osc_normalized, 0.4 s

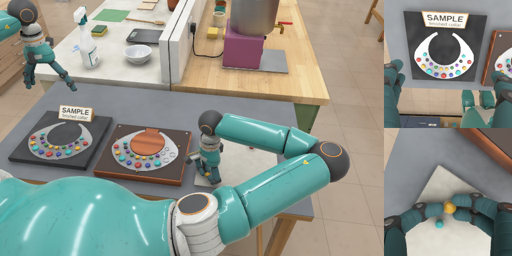R 385 -228 7, 0 0 -100, 80 60 0, 10, tips 0 -14 129, 12 13 130, -12 14 130. L 499 304 231, 0 0 -100, 0 -100 0, 126, tips 0 75 145, 12 -74 147, -12 -74 147. Base. Camera -206 -265 757, 73 11 -67, 15 -99 0

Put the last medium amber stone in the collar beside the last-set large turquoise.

[0.001, 0.001, 0.013, 0.000, 0.000, 0.000, 0.86, 0.000, -0.004, -0.005, 0.000, 0.000, -0.005, 0.000, 0.005, 0.001, 0.000, 0.000, 0.000, 0.000, 0.000, 0.000, -1.00, 0.000, 0.000, 0.000, 0.000, 0.000, 0.000, 0.000, 0.000, 0.000, 0.000, 0.000, 0.000]
